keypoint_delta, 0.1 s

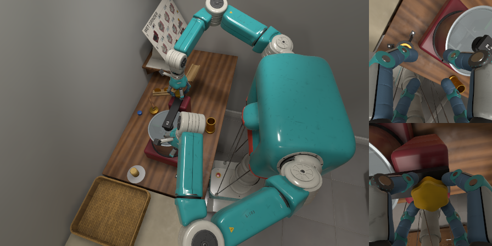R -66 761 639, -1 100 1, 96 1 29, 45, tips 0 -29 123, 28 0 123, 0 29 123, -29 0 123. L -66 685 318, -28 95 14, -84 -31 44, 46, tips 0 30 123, 30 0 123, 0 -30 123, -30 0 123. Base. Camera 1885, -5 85 52, 100 5 0

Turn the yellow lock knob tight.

R500500499516501528485501474t500505500i501500500m500495500r505500500 L500500500504502498496499502t500500500i500500500m500500500r500500500 B500500500
